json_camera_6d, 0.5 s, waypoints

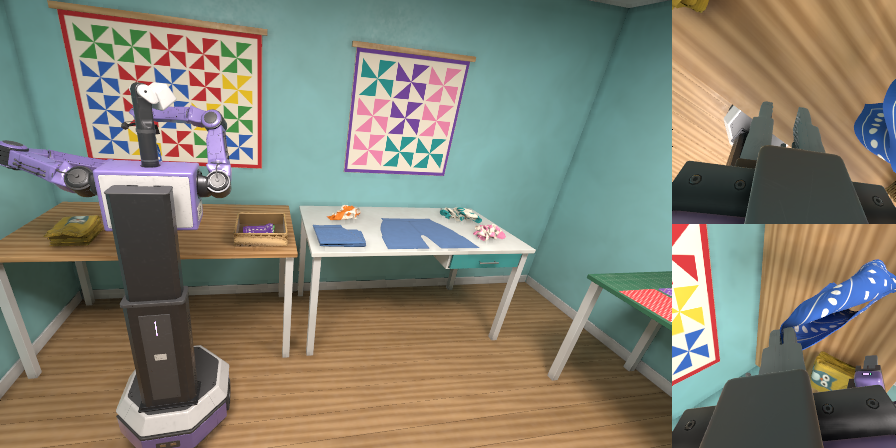R -919 -401 1628, -22 46 86, 41 84 -34, 2. L -1086 -85 1632, -14 83 54, 72 -29 63, 24. Base. Camera 881, 9 -91 -39
{"right": {"position": [-0.919, -0.401, 1.628], "rotation": [0.884, -0.276, 0.378, 0.411, 0.845, -0.343], "gripper": 0.002}, "left": {"position": [-1.086, -0.085, 1.632], "rotation": [-0.682, -0.474, 0.557, 0.719, -0.291, 0.631], "gripper": 0.024}, "base": [0.000, 0.000, 0.000]}

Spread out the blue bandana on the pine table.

{"right": {"position": [-0.966, -0.396, 1.617], "rotation": [0.875, -0.274, 0.398, 0.416, 0.847, -0.331], "gripper": 0.000}, "left": {"position": [-1.138, -0.079, 1.618], "rotation": [-0.804, -0.415, 0.426, 0.573, -0.353, 0.740], "gripper": 0.024}, "base": [0.000, 0.000, 0.000]}
